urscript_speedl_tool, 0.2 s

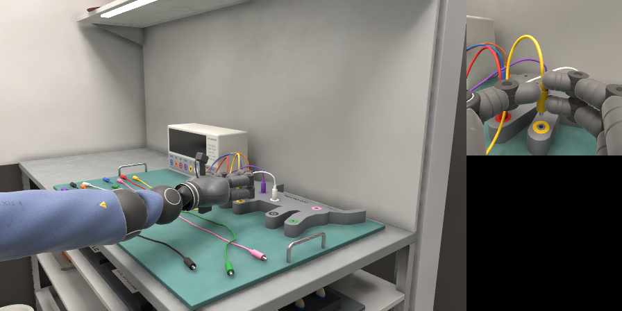R 19 239 919, 59 1 81, 81 0 -59, 1, tips 0 -15 159, 15 7 160, -15 12 160. Base. Camera 1230, 0 19 98, 100 0 0

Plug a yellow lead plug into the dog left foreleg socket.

speedl(in_tool([0.000, 0.000, 0.000, 0.00, 0.00, 0.00]), a=5)
rq_move(255)
set_thumb([0.000, 0.000, 0.000])
set_index([0.000, 0.000, 0.000])
set_middle([0.000, 0.000, 0.000])
set_base([0.000, 0.000, 0.00])
